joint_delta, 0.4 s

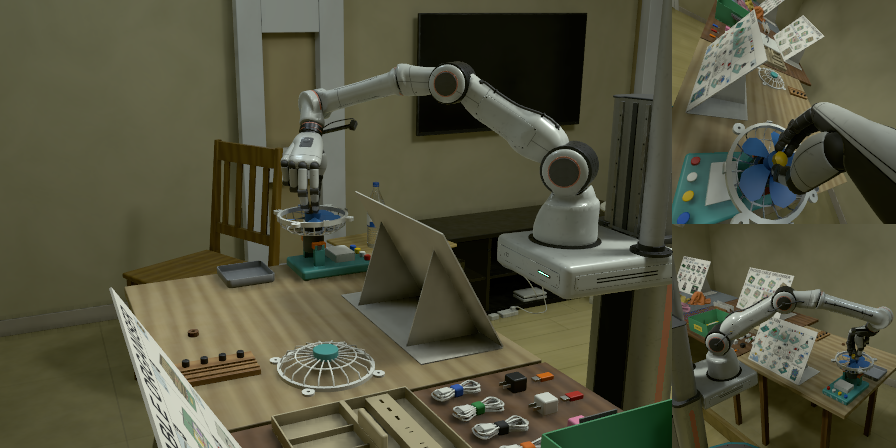R joints 47 51 55 2 109 -148, 589 -385 192, 1 4 -100, 50 87 4, 23, tips 21 45 176, 33 88 178, 9 90 177, -14 57 88, -30 57 79. Torso joints 583. Base. Camera 1097 1403 631, -29 -92 -26, -95 31 -1

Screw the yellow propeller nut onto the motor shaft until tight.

R512340766721136806485t501506499i500497499m500497499r500501494l500501496 B500500500
